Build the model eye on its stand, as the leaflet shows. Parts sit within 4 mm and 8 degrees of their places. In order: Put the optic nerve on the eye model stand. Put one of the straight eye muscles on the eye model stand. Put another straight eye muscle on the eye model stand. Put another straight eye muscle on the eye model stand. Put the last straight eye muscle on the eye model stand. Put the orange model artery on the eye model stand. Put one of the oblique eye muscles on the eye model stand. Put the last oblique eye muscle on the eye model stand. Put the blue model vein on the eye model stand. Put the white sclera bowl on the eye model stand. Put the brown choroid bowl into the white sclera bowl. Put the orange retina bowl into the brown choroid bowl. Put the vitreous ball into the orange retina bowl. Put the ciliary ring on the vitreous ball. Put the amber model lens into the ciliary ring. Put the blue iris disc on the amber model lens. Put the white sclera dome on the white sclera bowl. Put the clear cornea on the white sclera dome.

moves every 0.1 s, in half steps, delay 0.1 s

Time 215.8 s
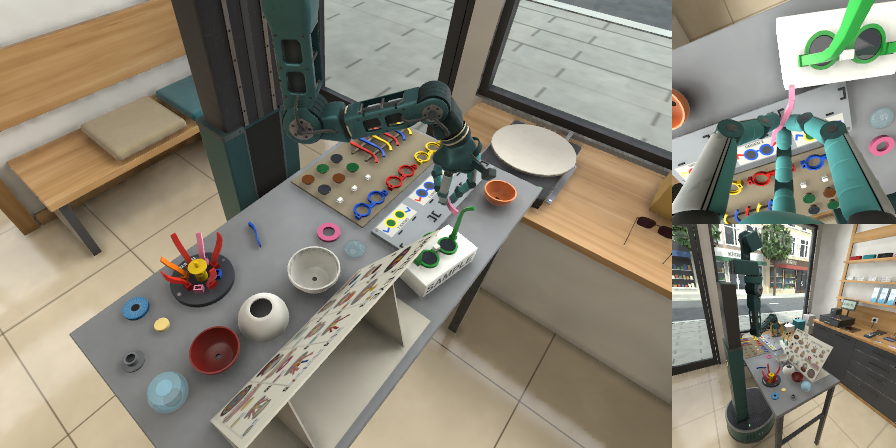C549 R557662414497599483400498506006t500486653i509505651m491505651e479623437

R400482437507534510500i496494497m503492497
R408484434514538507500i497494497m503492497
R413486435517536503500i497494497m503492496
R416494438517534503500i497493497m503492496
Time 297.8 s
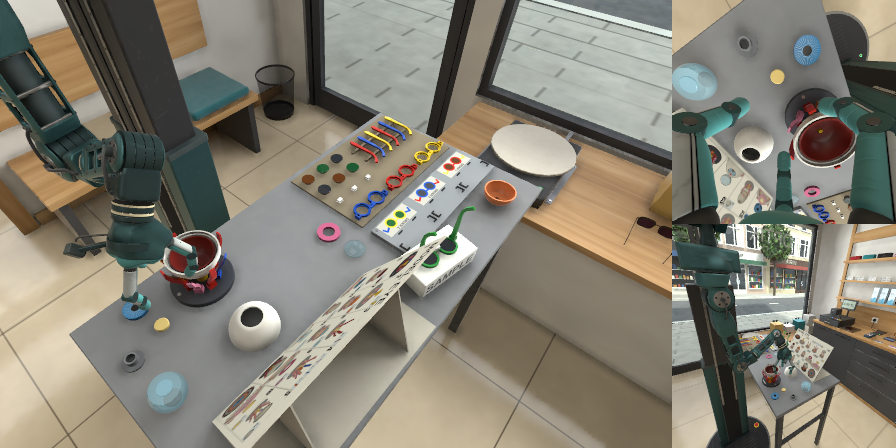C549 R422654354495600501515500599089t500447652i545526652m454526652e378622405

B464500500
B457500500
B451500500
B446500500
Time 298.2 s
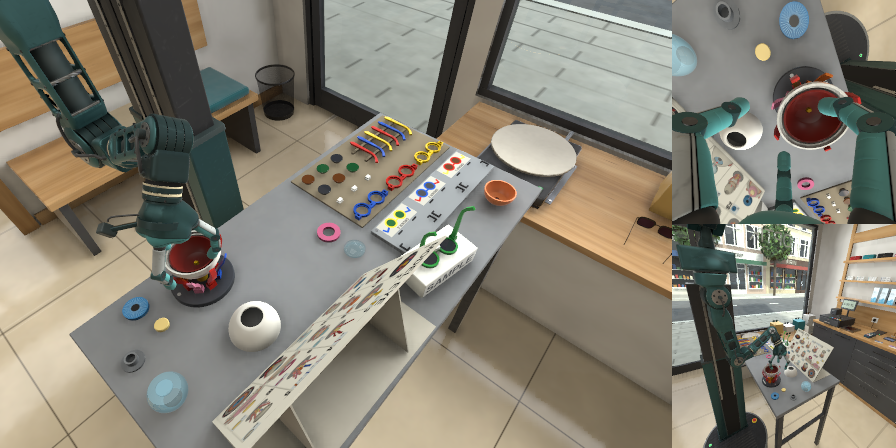C549 R433654367495600500515500599089t500447652i545526652m454526652e389622419

B440500500
B436500501
B432500501
B430500501
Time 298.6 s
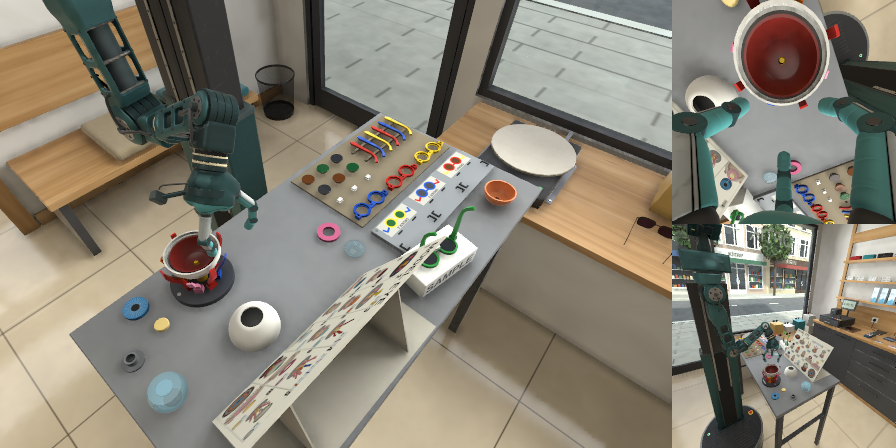C549 R449654387495600500515500599089t500447652i545526652m454526652e406622440

B428500500
B428500500
B429500500
B430500501
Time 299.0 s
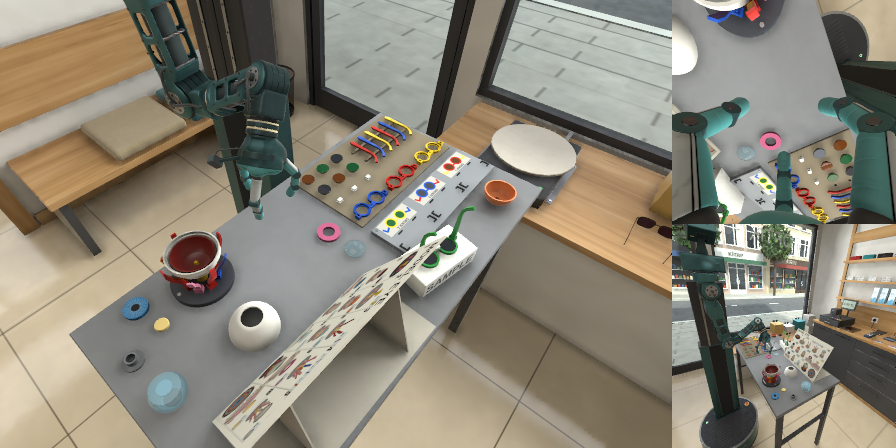C549 R469654412495600500515500599089t500447652i545526652m454526652e425622464

B432500501
B436500500
B440500500
B445500500
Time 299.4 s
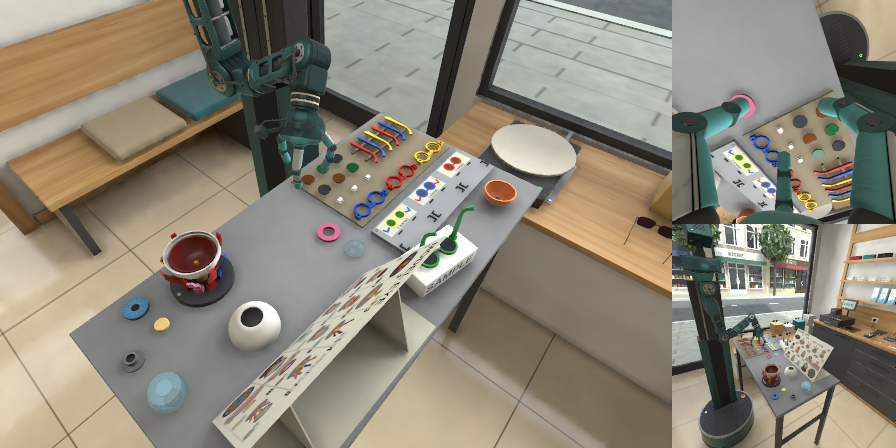C549 R488654437494600500515501599089t500447652i545526652m454526652e442622486

B450500501
B457500500
B464500500
B472500500
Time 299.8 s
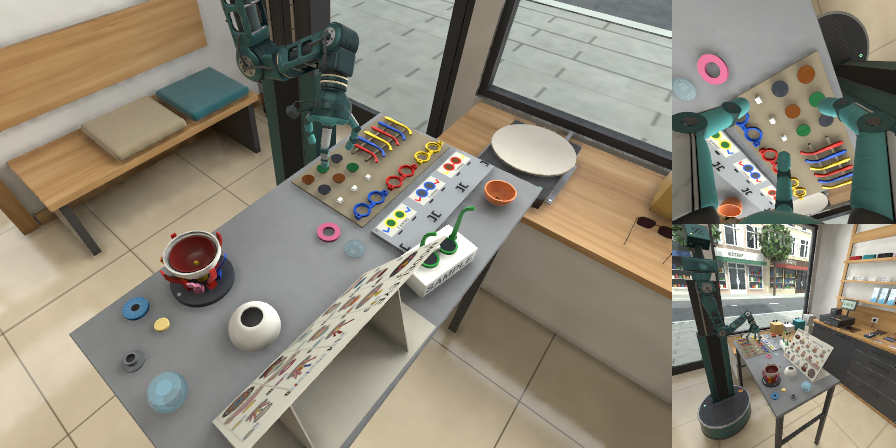C549 R499654451494600500514501599089t500447652i545526652m454526652e454622501

B479500500
B487500500
B495500501
B501500504
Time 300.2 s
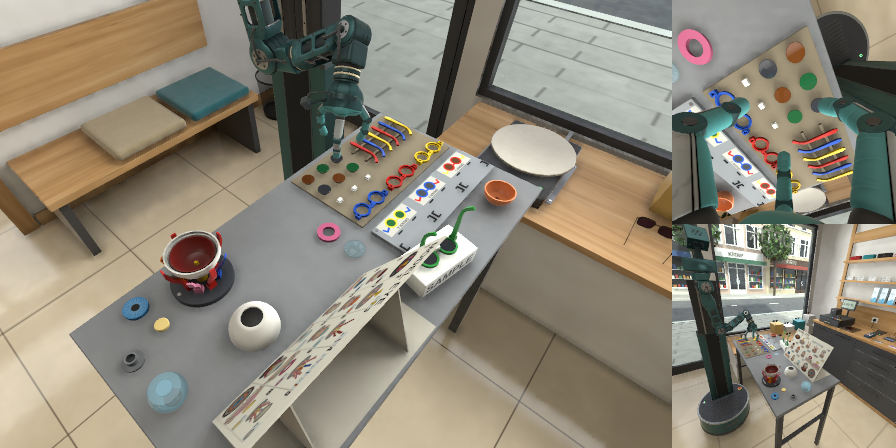C549 R504654458494600500514501599089t500447652i545526652m454526652e458622506

B505500510
B508500518
B510500525
B512500531
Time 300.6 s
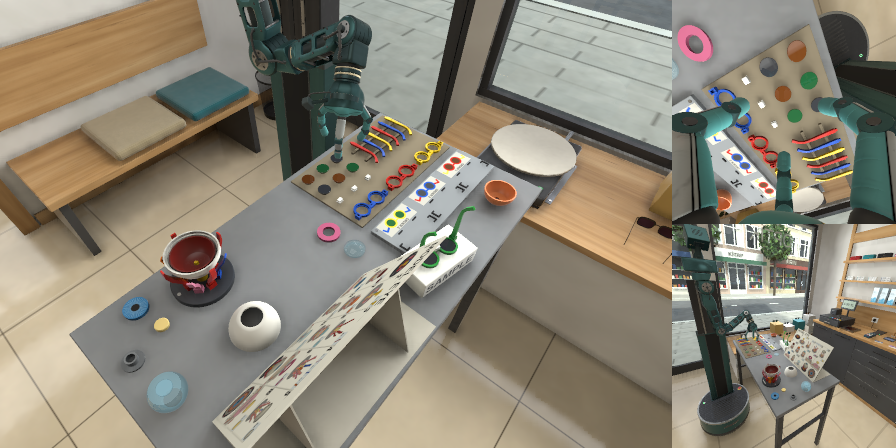C549 R505654457495600500510500600089t500447652i545526652m454526652e457622504

B515500537
B517501544
B520501550
B522501555
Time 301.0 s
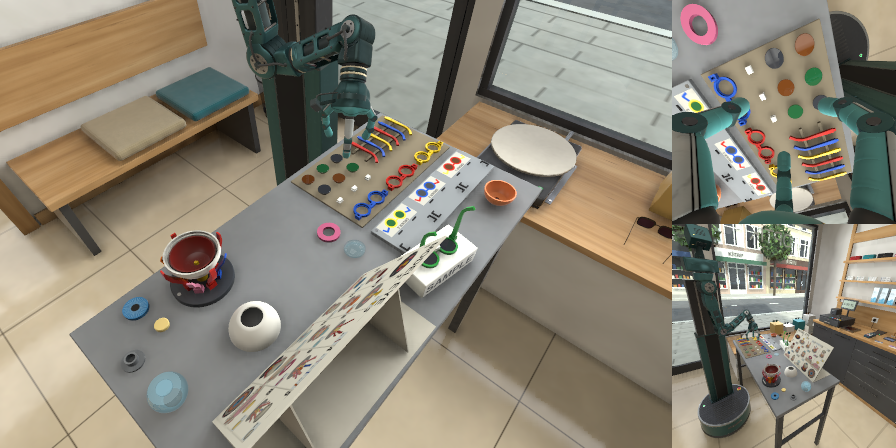C549 R509654458495600499499501600089t500447652i545526652m454526652e456622498

R502500499 B524501559
B526502565
B528502570
R500500500 B529502572
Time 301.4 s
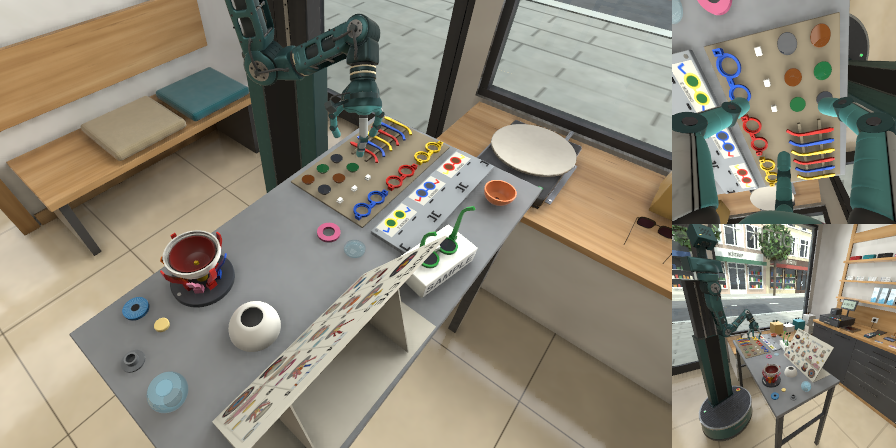C549 R516654459495600498481501598089t500447652i545526652m454526652e457622489

B531502575
B532502578
B533503582
B533503584
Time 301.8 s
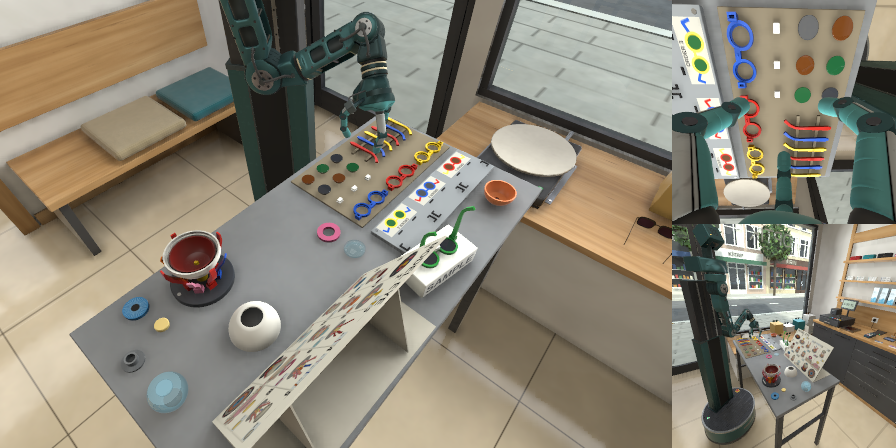C549 R524654464495600497456500590089t500447652i545526652m454526652e459622478

B534503584
B535503583
B535503584
B534503584
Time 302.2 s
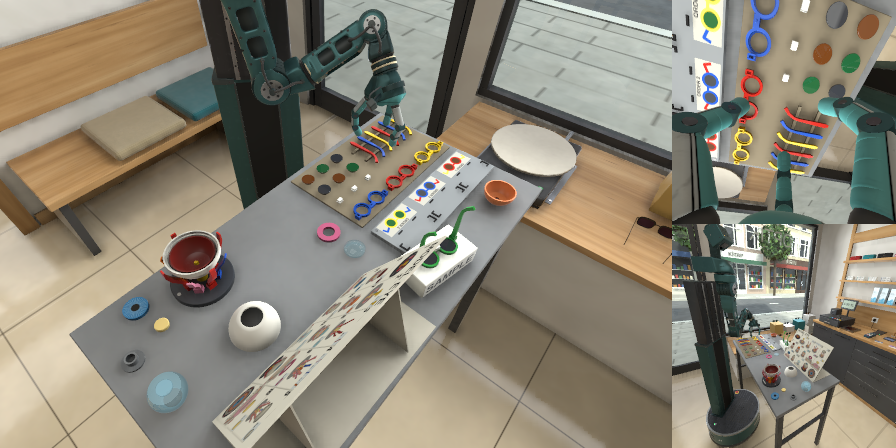C549 R531654469496600496437501578089t500447652i545526652m454526652e464622467

B533503583
B533503581
B532503579
B531503577
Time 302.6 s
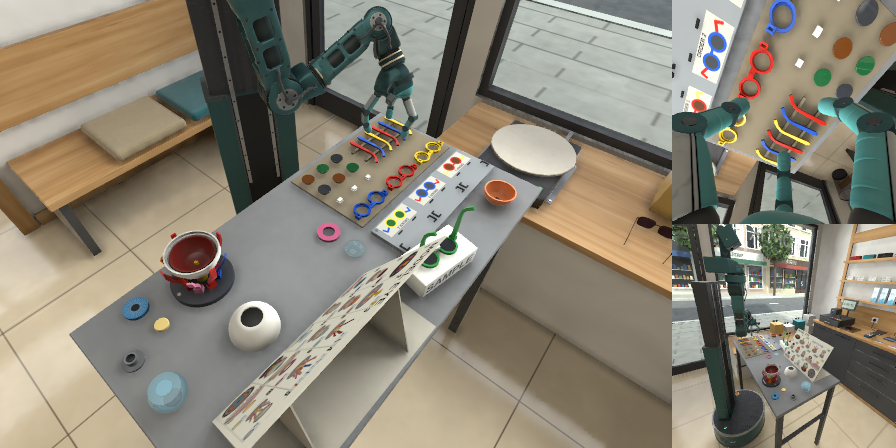C549 R536654477497600495418500557089t500447652i545526652m454526652e472622458

B530503573
B529502569
B527502564
B525502561
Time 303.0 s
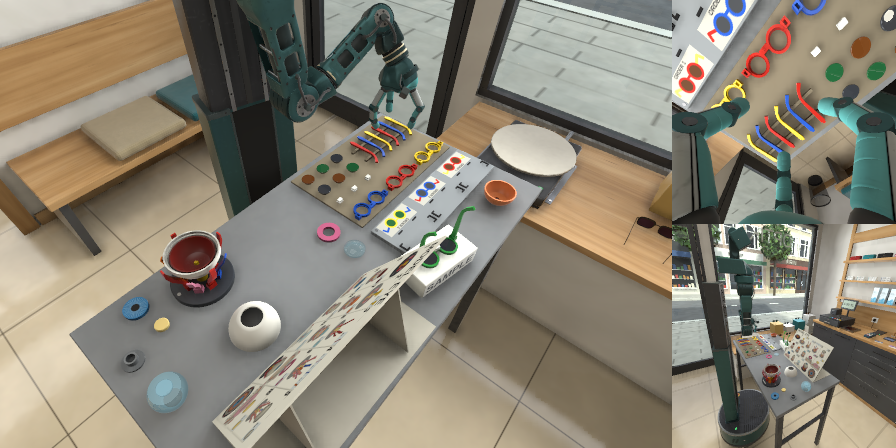C549 R539654483498600495409500540089t500447652i545526652m454526652e481622451

B523502557
B521502551
B518502545
R500500500 B515502539
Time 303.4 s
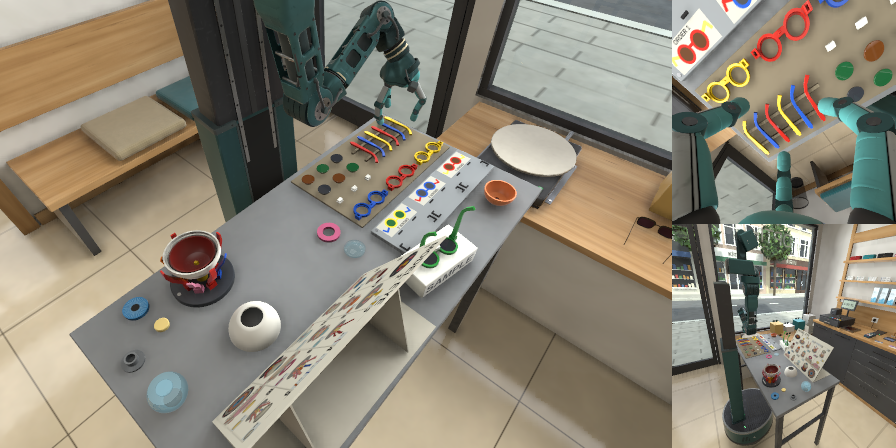C549 R540654490499600495403500523089t500447652i545526652m454526652e488622448

B513501533
B511501527
B508501522
B505501516
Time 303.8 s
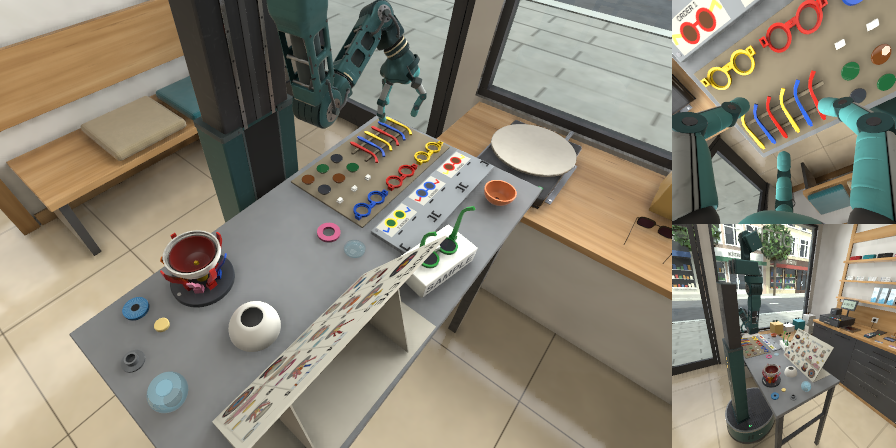C549 R541654492500600495401500515089t500447652i545526652m454526652e491622447

R499500498 B503501509
hold
hold
R503500498 B500500500
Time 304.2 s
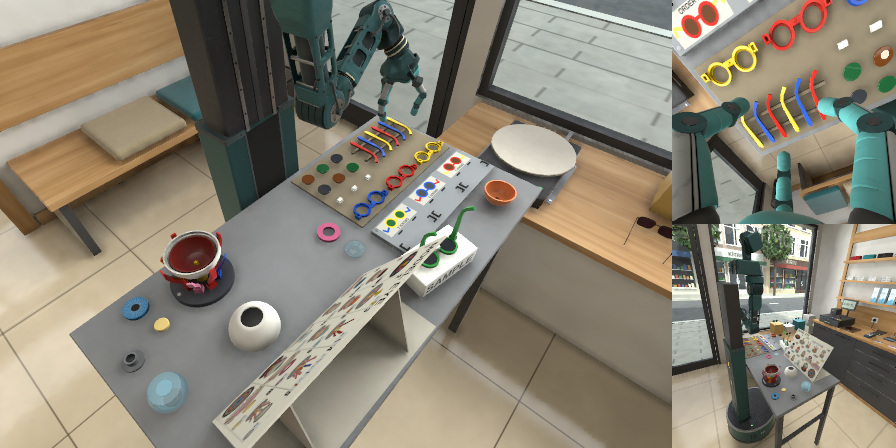C549 R541654493500600495401500514089t500447652i545526652m454526652e492622446

R521504485500506500500
R545510469500512500500
R569516452500518500500
R586518441499524498500
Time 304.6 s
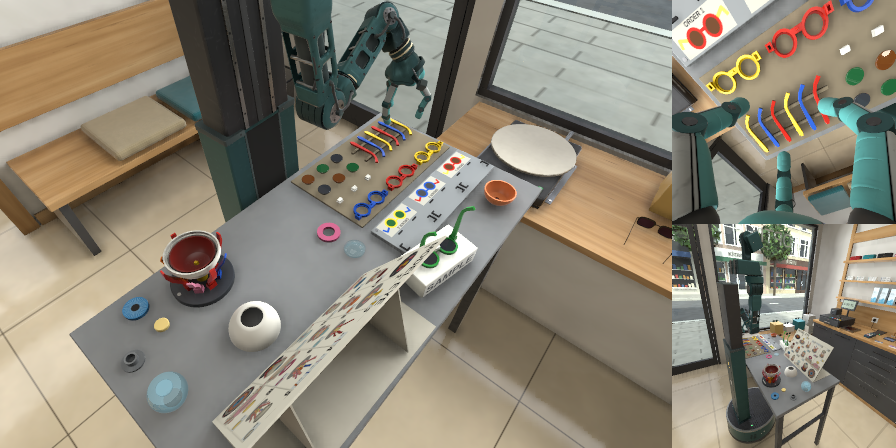C549 R547655488499600495402500519089t500447652i545526652m454526652e494622446

R596520435499526498500
R601520432499526498500
R602520429499526498500
R601520427501526497500
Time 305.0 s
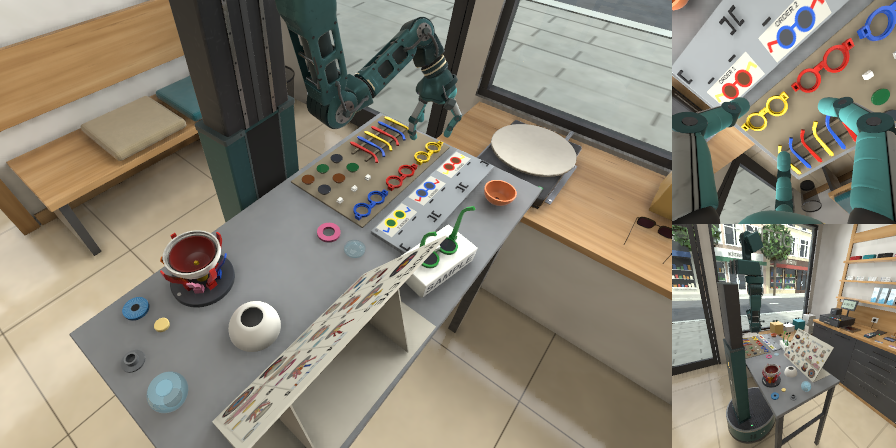C549 R571660472498600495408500540089t500447652i545526652m454526652e503621447

R601518427502526496500
R600518425502524496500
R600520425502524496500
R597520427502524496500
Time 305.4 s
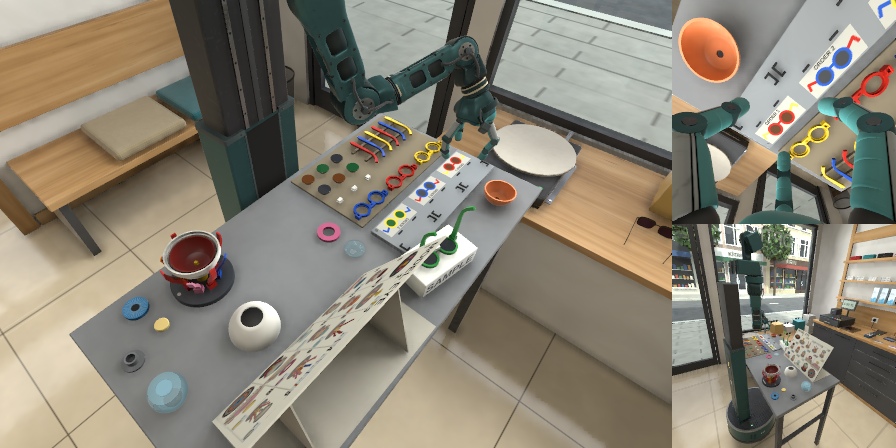C549 R589664458498600497416500554089t500447652i545526652m454526652e517617446

R588520432502522496500
R575522442502518496500
R552526458502512496500
R532528475502508496500
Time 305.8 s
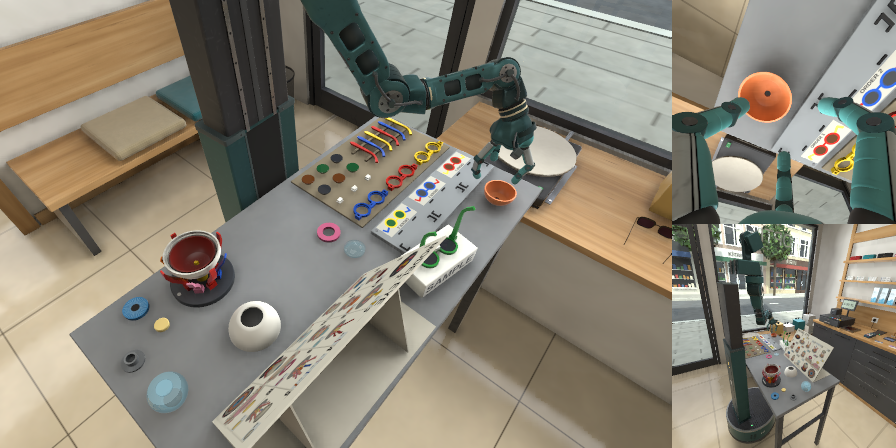C549 R607669445499600499425500566089t500447652i545526652m454526652e530610443

R515520489
hold
hold
hold
